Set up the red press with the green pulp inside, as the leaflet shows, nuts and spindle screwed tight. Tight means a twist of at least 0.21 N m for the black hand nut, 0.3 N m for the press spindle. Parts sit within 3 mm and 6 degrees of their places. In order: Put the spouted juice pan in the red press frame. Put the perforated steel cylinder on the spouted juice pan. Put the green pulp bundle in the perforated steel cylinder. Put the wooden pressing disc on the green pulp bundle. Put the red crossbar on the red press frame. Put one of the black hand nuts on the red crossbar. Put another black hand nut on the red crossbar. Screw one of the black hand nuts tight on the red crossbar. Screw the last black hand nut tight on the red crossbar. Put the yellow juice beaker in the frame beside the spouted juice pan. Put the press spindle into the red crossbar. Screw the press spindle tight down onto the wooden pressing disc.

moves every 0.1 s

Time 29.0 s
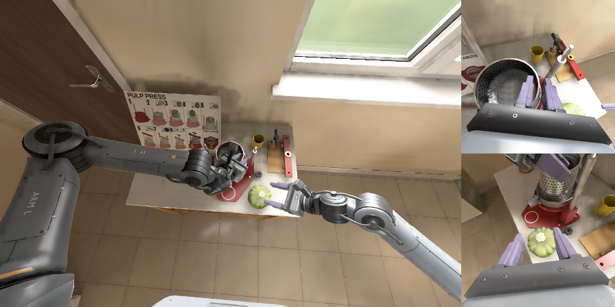C565 R538658281432567530540500591060e637604207 L513653316541568561583499445022e411581291 E504566

L496473497500499500540
L486475492499498501540e495486500
L472484485497496502540
L460495483497495502527
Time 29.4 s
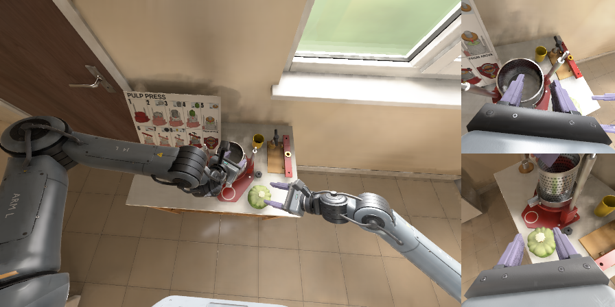C565 R538658282432567530540500591060e637604207 L505644311538570561585499448061e408576290 E504566

L454505485498496502500
L451512489499496501500
L450515494500495500500e446506465
L451517497501496500500e444505456
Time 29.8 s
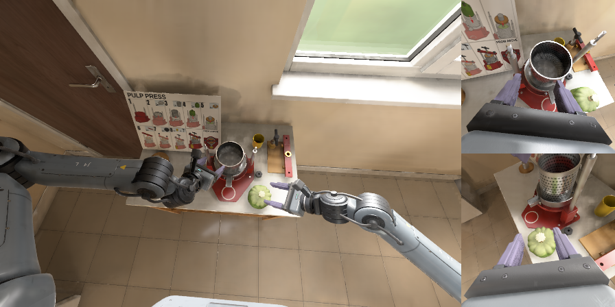C565 R538658281432567530540500591060e637604207 L483649307533571563589499454067e388577279 E504566

L452517500501496499500
L452516503502496499500
L452517506503496499500
L451517508503496499500
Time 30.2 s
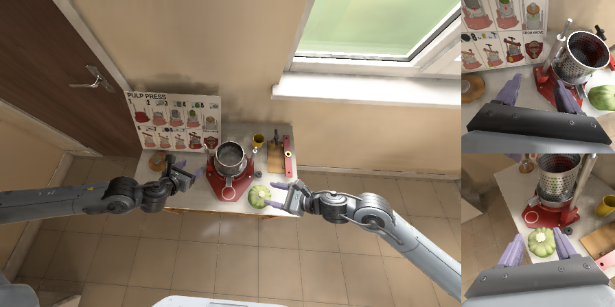C565 R538658281432567530540500591060e637604207 L461657308529569566592500460067e367580257 E504566

L451517510503496499500
L452517511503496499500
L453517512503496499500
R499503501 L453517513503495499500
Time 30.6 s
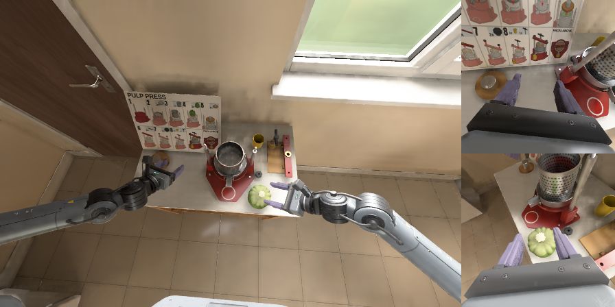C565 R538658282432567530540500591060e637604207 L440665313526565571594500466067e359579241 E504566

R496507502 L453516514503495499500
R492514503 L453516515503496499500
R488523505 L453516516502496499500
R488528506 L457514515501496500500
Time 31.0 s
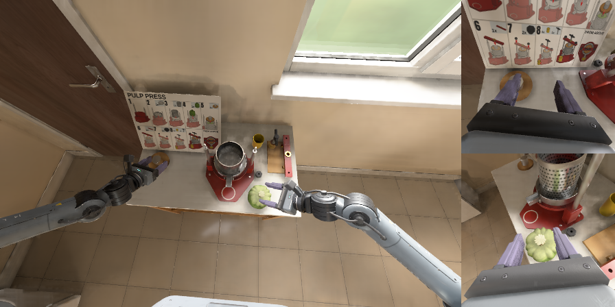C565 R534666283432567530540500591060e633611208 L419672320522562575596500472067e357578234 E504566

R491527504 L464512513501496500500e500498501
R495523502 L473510510501497500500
R498517502 L482506507501498500500
R499511501 L490503503
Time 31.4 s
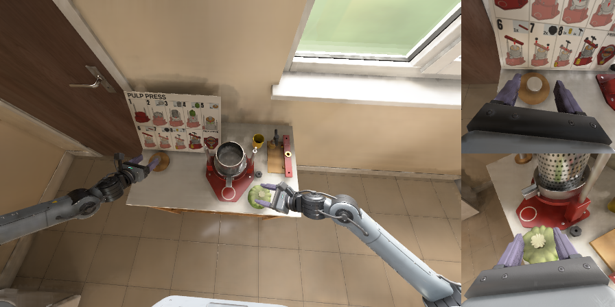C565 R531675284432567530540500591060e629618209 L408676324519561577597500476067e357577234 E504566

hold
L500500500
R501500500500500500460
R500500500500500500460
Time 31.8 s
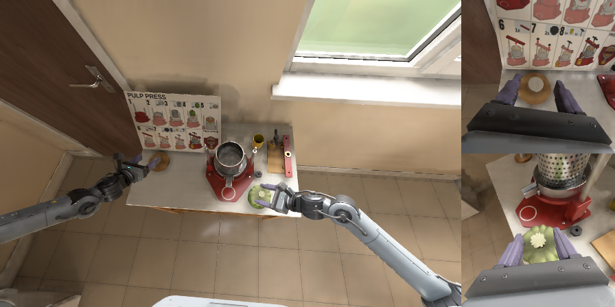C565 R531676284432567530540500592060e628618208 L407676324519561577597500476067e357577234 E504566

R500500500500500500460
hold
hold
R500500500500500500460
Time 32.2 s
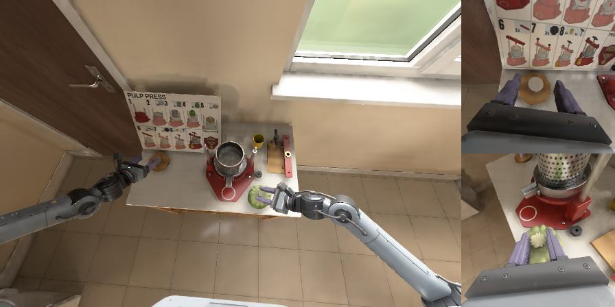C565 R531676284432567530540500592034e629618208 L408676324519561577597500476067e357577234 E504566

R500500500500500500466
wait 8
L501500500
hold
hold
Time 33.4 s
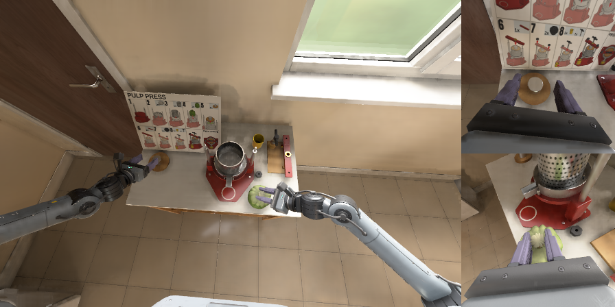C565 R531676284432567530540500592028e628618208 L408675324519561577597500476067e357577234 E504566

hold
R500492500
R500482500
R499466503500500500500
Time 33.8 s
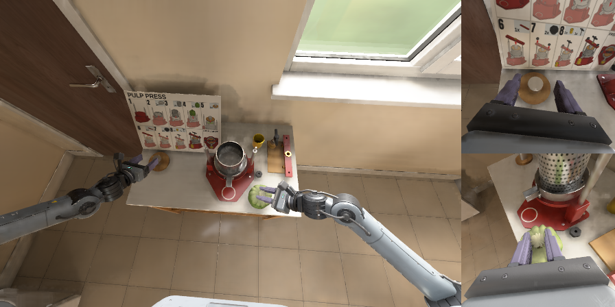C565 R531671284432567530540500591028e629617209 L408675324519561577597500476067e357577234 E504566

R498453504500500499500
R494448506500500499500
R491448507499500499500
R487449510499501498500
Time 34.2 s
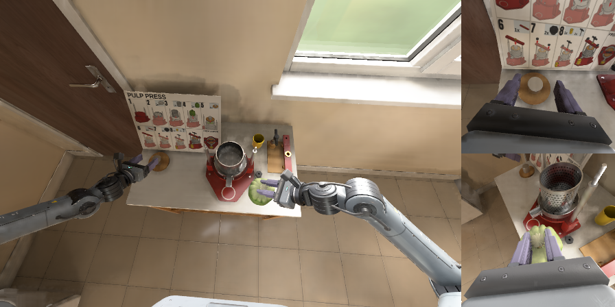C565 R529649286435570528541501591028e631612219 L408675324519561577597500476067e357577234 E504566

R484450513500501498500
R480452515500501499500
R477455517500502499500e482486555
R473459522500505500500e483473557
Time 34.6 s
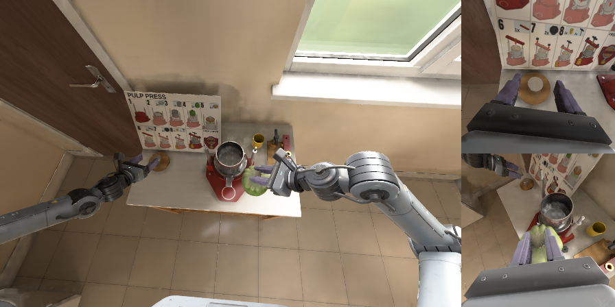C565 R519629293438572530544500590028e624609241 L408676324519561577597500476067e357578234 E504566

R470465527501507501500e483467553
R469475531502510502500e480471544
R470484535502514503500e474484536
R474495534502516503500e472499527
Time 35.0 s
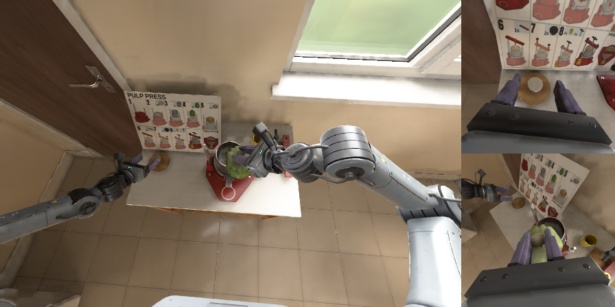C565 R506620308442569543559500581028e614598261 L408676324519561577597500476067e357577234 E504566

R481504532502517503500e473506519
R487509530502518502500
R491510528501517501500
R494508521500513501500
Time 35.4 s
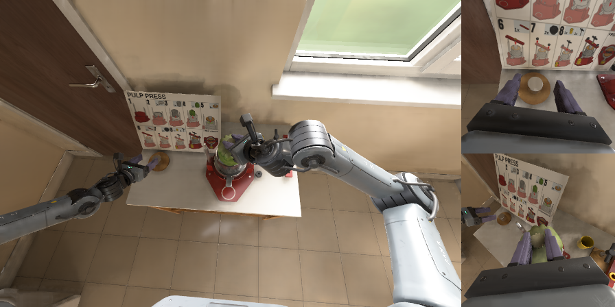C565 R500625320453567557577500563028e603601269 L408675324519561577597500476067e357577234 E504566

R497506513500508501500
R500503506500504500500
hold
R500498500
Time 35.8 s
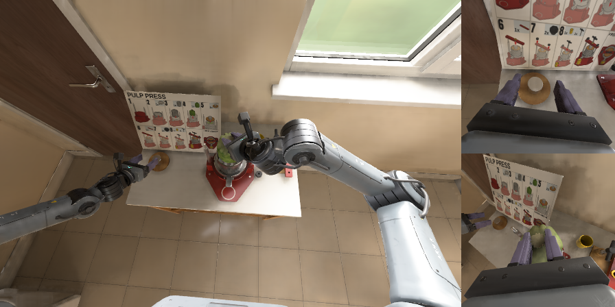C565 R499626323457568560581500559028e600601270 L408675324519561577597500476067e357577234 E504566

R500498500501500501500
hold
hold
R500498500500500500500
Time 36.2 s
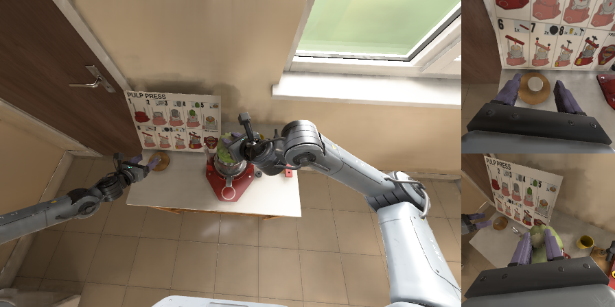C565 R499626323456567560581500559028e600602270 L408675324519561577597500476067e357577234 E504566

hold
hold
R500500500500500499500
R500502500499500499500
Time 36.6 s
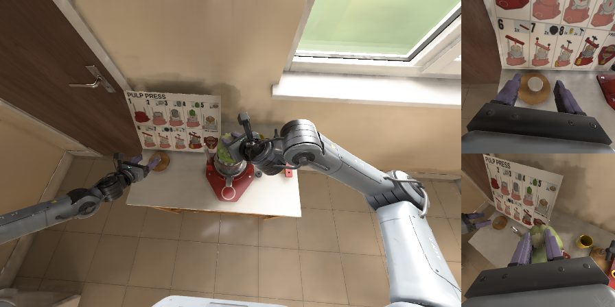C565 R499627322457568560581499559028e600602270 L408675324519561577597500476067e357577234 E504566

R500505501
R500508500
R501516499 L500500500
R501523500
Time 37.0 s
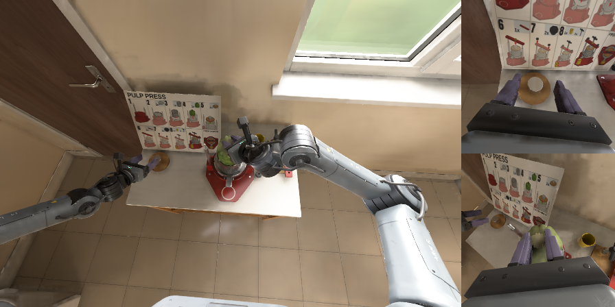C565 R499633323457568559581500559028e601604268 L408675324519561577597500476067e357577234 E504566

R501527500
R500529500
R500528500
R501526499
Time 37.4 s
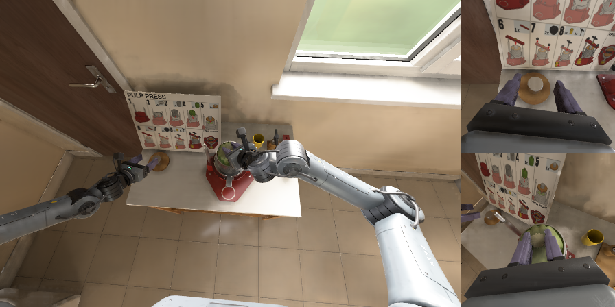C565 R499646323457568559581500559028e603611263 L408675324519561577597500476067e357577234 E504566

R501521500
R501516500
R500511500
R500508500
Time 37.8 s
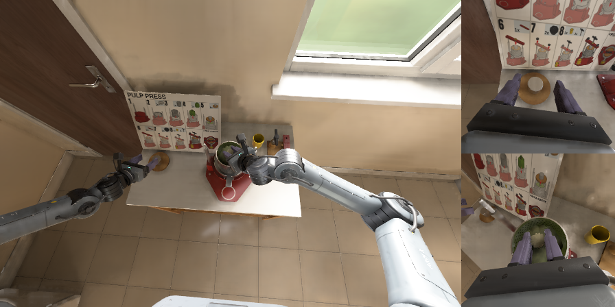C565 R499653323457568559581500559028e604614259 L408675324519561577597500476067e357577234 E504566

hold
hold
hold
hold
R500501500500500499520
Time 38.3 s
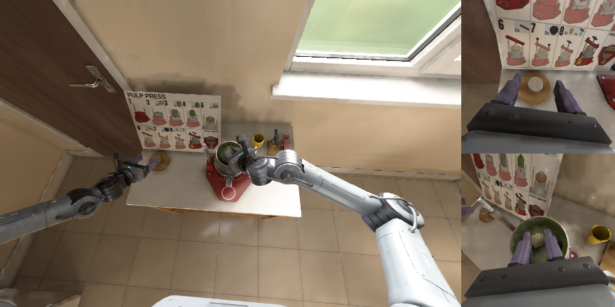C565 R499654323457568559581500559028e604614259 L408675324519561577597500476067e357577234 E504566

hold
hold
hold
hold
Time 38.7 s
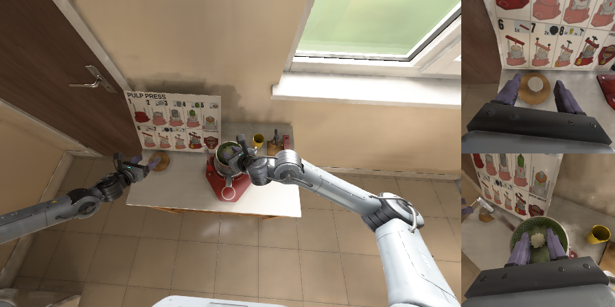C565 R499654323457568559581499559042e604614259 L408675324519561577597500476067e357577234 E504566

hold
hold
hold
R500499500
R500492500
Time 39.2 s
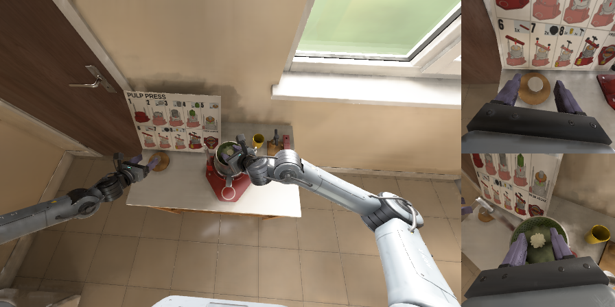C565 R499653323457568559581499559048e604614259 L408675324519561577597500476067e357577234 E504566

R500484500500500500508
R500480499
R501480496500502500500
R507485484500505501500
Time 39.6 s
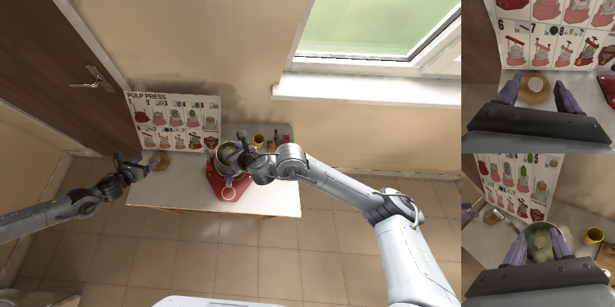C565 R500645321458568561582499557054e603612261 L408675324519561577597500476067e357577233 E504566

R514491473501507501500
R524501466501510500500
R533509466501511500500
R537513475501511501500
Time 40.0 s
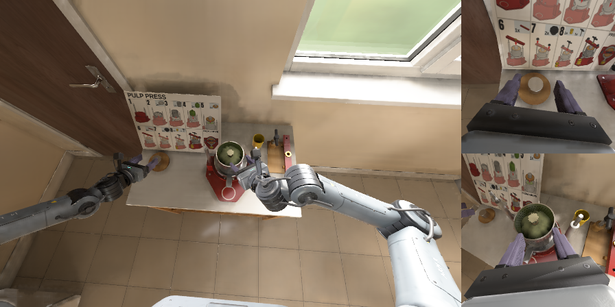C565 R512646307467566567590500544056e611613254 L408675324519561577597500476067e357577233 E504566

R539516484501510501500
R539518491501510501500
R540518498502510500500
R542518503502510500500
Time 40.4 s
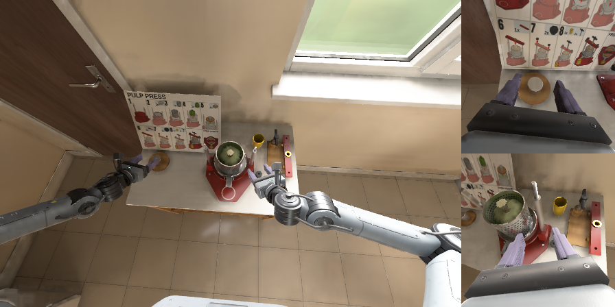C565 R530654304478565573595499530056e626607239 L408675324519561577597500476067e357577234 E504566

R545519509502511501500
R547521514502512501500 L500501501
R547521516502512501500 L501505504
R546521518502512500500 L502511508
